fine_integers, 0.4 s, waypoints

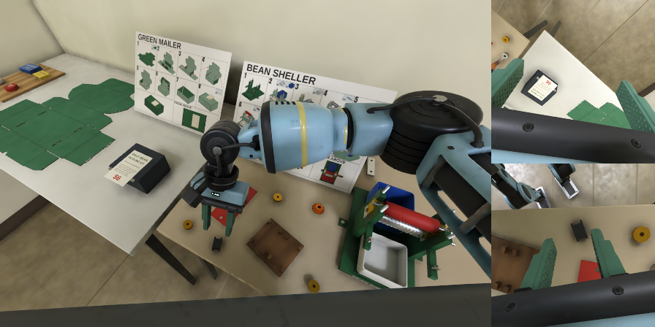R 363 51 890, -39 13 -91, 33 94 -1, 42. L 291 391 1231, 0 0 -100, 0 100 0, 110. Base. Head -3 50. Camera 174 -3 1342, 64 -3 -77, -5 -100 0
36293,5090,89000,-4575,-26790,-854,4243,29078,39142,123144,-20,31391,23,11000,0,0,0,-495,8802

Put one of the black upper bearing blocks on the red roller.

36236,5987,88594,-2590,-26672,-629,4243,29050,39098,123121,-19,31393,8,11000,-3,-8,0,-493,8800
